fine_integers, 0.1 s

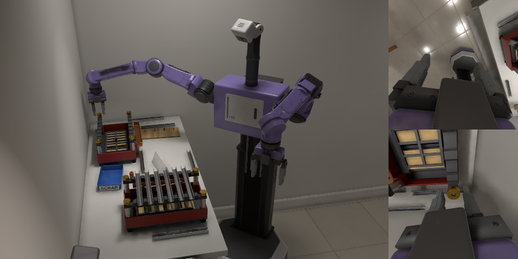R 290 -801 1040, -1 1 -100, 75 -66 -1, 40. L 601 301 1162, 0 0 -100, 0 -100 0, 94. Base. Camera 1759 678 1975, -76 -45 -46, -50 86 -1
29041,-80088,104049,-28568,-12860,57,3954,60113,30106,116180,-31413,1,1,9400,0,0,0

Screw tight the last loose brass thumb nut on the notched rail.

29043,-80099,103644,-28576,-12858,52,226,60123,30124,116164,-31411,-1,11,9400,-6,0,-1
